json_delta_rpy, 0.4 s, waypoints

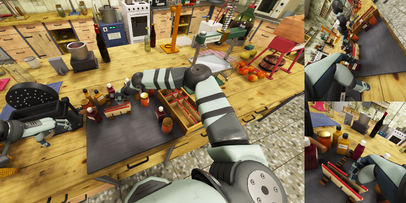R 601 8 110, -7 42 -91, 100 4 -6, 9, tips 13 28 104, 20 50 105, 5 50 105, -8 34 56. L 424 249 207, 0 0 -100, -54 84 -1, 70, tips 12 2 105, 20 -80 105, 6 -81 105, -8 -34 55. Base. Head -21 50. Camera 127 -27 629, 60 -23 -77, -36 -93 0

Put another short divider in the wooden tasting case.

{"right": {"position": {"x": -0.2, "y": 1.1, "z": -31.5}, "thumb": {"thumb_x": 0.1, "thumb_y": 1.5, "thumb_z": 0.0}, "index": {"index_x": 0.0, "index_y": -2.0, "index_z": 0.0}, "middle": {"middle_x": 0.0, "middle_y": -0.6, "middle_z": 0.6}, "ring": {"ring_x": 0.0, "ring_y": 0.2, "ring_z": 0.7}}, "left": {"position": {"x": -0.1, "y": 0.0, "z": 0.0}, "thumb": {"thumb_x": 0.1, "thumb_y": -0.1, "thumb_z": 0.0}, "index": {"index_x": 0.0, "index_y": -0.2, "index_z": 0.0}, "middle": {"middle_x": -0.1, "middle_y": -0.7, "middle_z": 0.0}, "ring": {"ring_x": 0.0, "ring_y": 0.1, "ring_z": -0.8}}, "base": {"forward": 0.0, "left": -0.1, "turn_left": 0.0}, "head": {"pan": 0.2, "tilt": 0.0}}
